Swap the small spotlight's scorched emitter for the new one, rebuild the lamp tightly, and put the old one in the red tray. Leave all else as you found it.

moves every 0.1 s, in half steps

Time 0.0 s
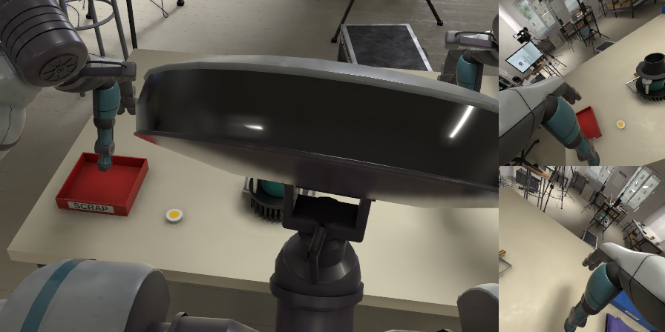C542 R588632437500600500508500600119t521486652i530630654m506630655e665636352 L445630420500600501492501400119t522514652i530370654m506370654e355641358

hold
B500501500
B499504500
B498509500
B497514500
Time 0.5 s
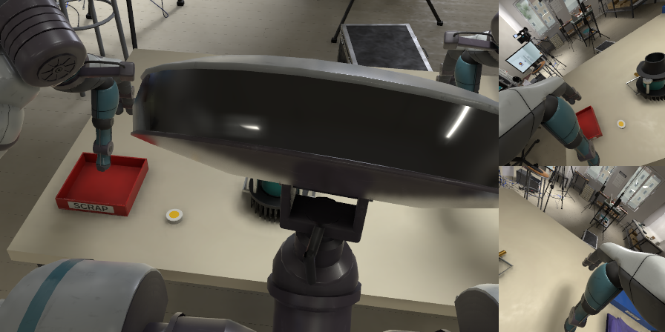C542 R587632437500600499508500600119t521486652i530630654m506630655e663636352 L444630420500600501492501400119t522514652i530370654m506370654e353641358

B496519500
B495524500
B494527500
B493530500
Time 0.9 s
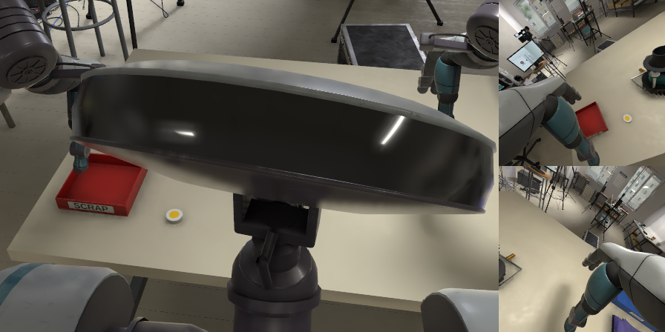C542 R578632436500600500508500600119t521486652i530630654m506630655e654636351 L435630419500600501492501400119t522514652i530370654m506370654e344641357

B493533500
B492536500
B492538500
B491540500
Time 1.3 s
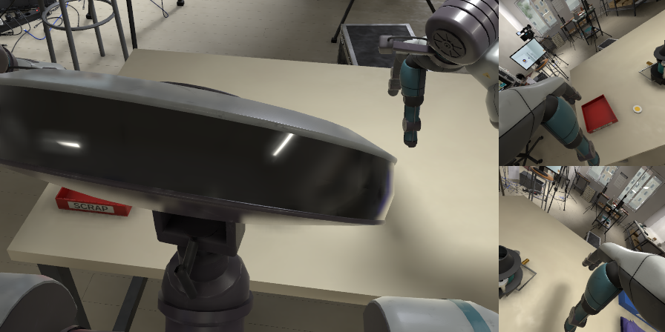C542 R563632434500600500508500600119t521486652i530630654m506630655e640636349 L420630417500600501492501400119t522514652i530370654m506370654e330641355

B491541500
B491541500
B491540500
B492539500
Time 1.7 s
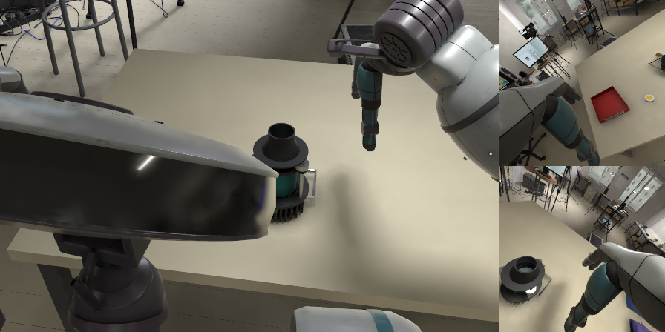C542 R546631432500600500508500600119t521486652i530630654m506630655e623636346 L403630415500600501492501400119t522514652i530370654m506370654e313641352

B492538500
B492536500
B493533500
B494530500
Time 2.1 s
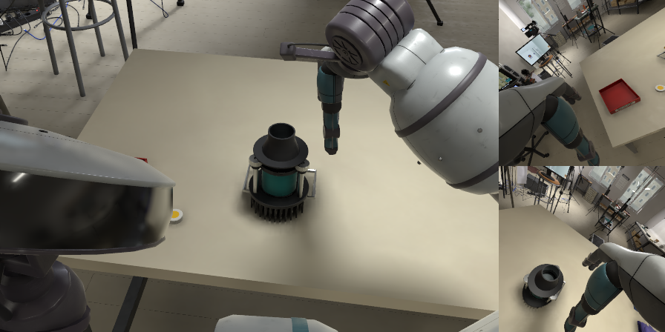C542 R531631430500600500508500600119t521486652i530630654m506630655e608636345 L388630413500600501492501400119t522514652i530370654m506370654e298641350

B494527500
B495523500
B496518500
B497513500
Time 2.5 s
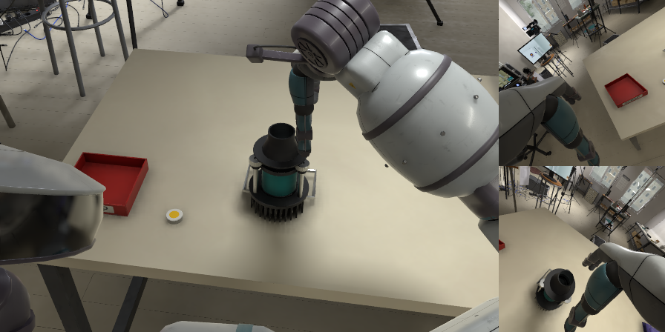C542 R521631428501600500508500600119t521486652i530630654m506630655e598636343 L378630412500600501492501400119t522514652i530370654m506370654e288641349

B498509500
hold
hold
hold
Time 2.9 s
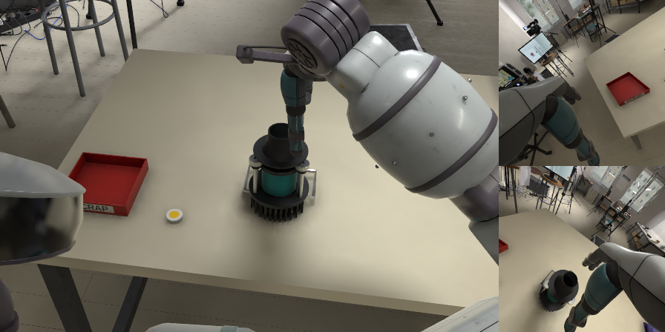C542 R519631428500600500508500600119t521486652i530630654m506630655e596636343 L376630411500600501492501400119t522514652i530370654m506370654e286641349

hold
hold
hold
Re496508504
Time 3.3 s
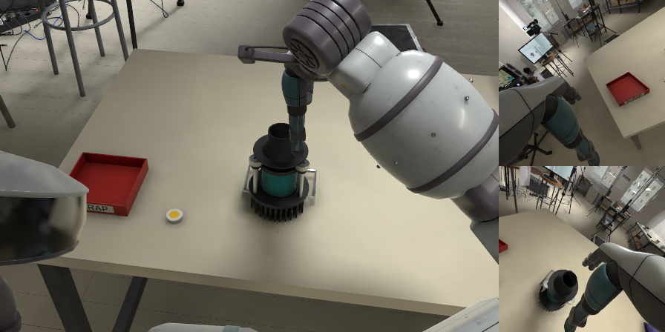C542 R519631428500600500508500600119t521486652i530630654m506630655e596636343 L376630411500600501492501400119t522514652i530370654m506370654e286641349

Re484530513
Re472550523
Re463560528
Re460560531
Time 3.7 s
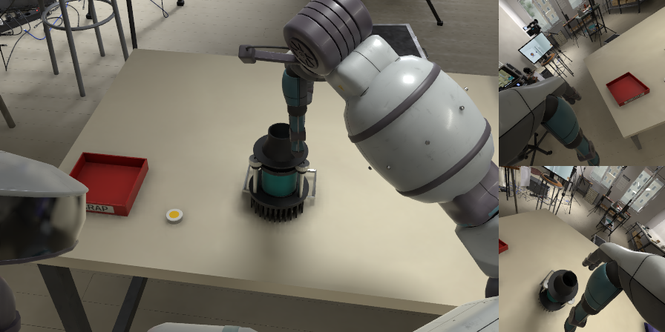C542 R520631428500600500508500600119t521486652i530630654m506630655e592644346 L376630411500600501492501400119t522514652i530370654m506370654e286640349

Re456560532
Re453558532
Re452554531
Re466534522
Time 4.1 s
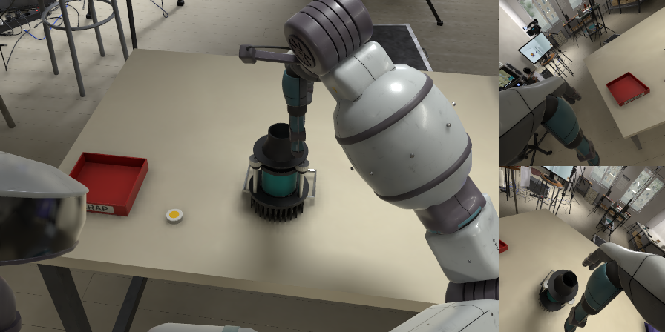C542 R520632428500600500508500600119t521486652i530630654m506630655e583656352 L376630411500600501492501400119t522514652i530370654m506370654e286641349

hold
hold
R510508493504506513500t500501500i500499500m500499500e523508463 L517500503t500499500i500501500m500501500e503488511
R520518486510510527500t500504501i500496501m500496500e548514421 L537500506500502500500t500496501i500504501m500504500e508478525
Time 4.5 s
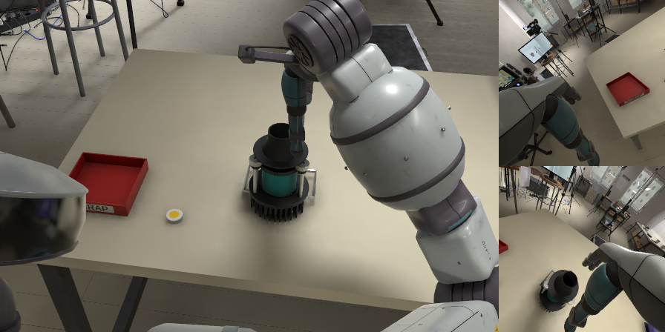C542 R519632428498600500509500600119t521487652i530629654m506630654e582658352 L377630412500600501493501400119t522513652i530371654m506370654e286640349

R530524482514514534500t500507501i500493501m500493500e568508387 L558500507500504500500t500493501i500507501m500508500e517470543
R528526480515514535500t500509501i500491501m500490500e560514384 L572500510500504500500t500491501i500509501m500510500e525466557
R524526482515514538500t500510500i500490500m500489500 L586502516500504500500t500490500i500510500m500510500e536456571
R521528485515514538500t500510500i500490500m500489500 L597504519500506500500t500490500i500509500m500510500e545450579
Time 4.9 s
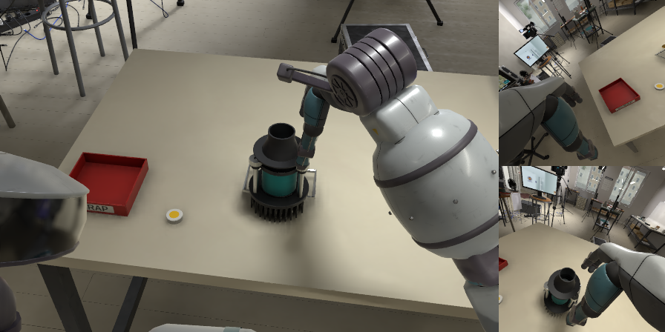C542 R524637424475596512520493598101t522497653i530618655m506619654e593662330 L391630414500600500490500401101t522503653i530382655m506381654e292633361

R524528485514514537500t500505501i500499500m500498500 L607502520500506500500t500490500i500509500m500510500e552444584
R523528483513514535500t500520501i500489501m500493500 L613502520500506500500t500490500i500510500m500511500e560452587
R521528482514514537500t500502500i500498500m500497500 L614500519501506499500t500489500i500510500m500511500e569452584
R520530483515514535500t500506500i500496500m500497500 L614502519501508499500t500496500i500501500m500501500e579468582
